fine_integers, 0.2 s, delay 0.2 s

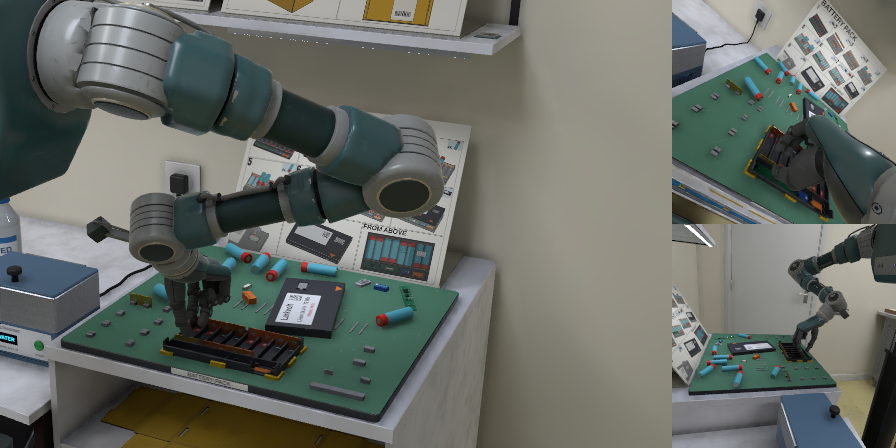R 316 -85 57, 7 0 -100, 100 4 7, 17, tips 15 31 125, 24 63 126, 6 63 126, -10 40 66, -22 39 59. Base. Camera -780 -726 677, 88 34 -34, 37 -93 4
31605,-8524,5710,21386,22311,777,1725,1482,3080,12466,2398,6294,12552,599,6316,12559,-967,4025,6564,-2153,3910,5927,0,0,0

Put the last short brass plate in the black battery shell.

35779,-2341,6767,21650,22360,438,1703,1481,3066,12469,2396,6301,12551,597,6362,12562,-974,4039,6487,-2136,3912,5939,-9,-13,1
